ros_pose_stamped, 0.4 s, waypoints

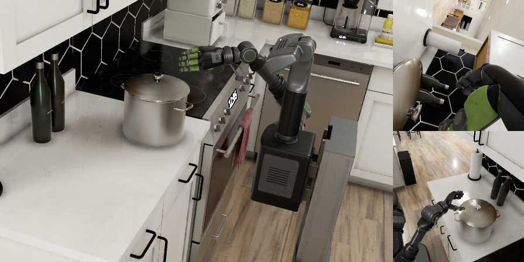R 450 -260 308, 91 -17 -39, 25 95 18, 60, tips 16 12 114, 25 88 112, 6 88 114, -12 88 111, -28 88 96. Camera -30 1430 996, 21 -85 -47, -95 -30 11
pose: {position: {x: 0.4501, y: -0.2601, z: 0.3081}, orientation: {x: 0.158, y: 0.819, z: 0.006, w: 0.552}}
gripper: {position: 0.0605}
thumb: {thumb_x: 0.0163, thumb_y: 0.0116, thumb_z: 0.1135}
index: {index_x: 0.0249, index_y: 0.0881, index_z: 0.1125}
middle: {middle_x: 0.0063, middle_y: 0.0884, middle_z: 0.1139}
ring: {ring_x: -0.0118, ring_y: 0.0884, ring_z: 0.1112}
little: {little_x: -0.0283, little_y: 0.0875, little_z: 0.0957}

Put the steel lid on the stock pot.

pose: {position: {x: 0.4304, y: -0.2572, z: 0.3139}, orientation: {x: 0.158, y: 0.820, z: 0.007, w: 0.550}}
gripper: {position: 0.0603}
thumb: {thumb_x: 0.0162, thumb_y: 0.0119, thumb_z: 0.1135}
middle: {middle_x: 0.0063, middle_y: 0.0886, middle_z: 0.1139}
ring: {ring_x: -0.0117, ring_y: 0.0886, ring_z: 0.1111}
little: {little_x: -0.0282, little_y: 0.0873, little_z: 0.0960}
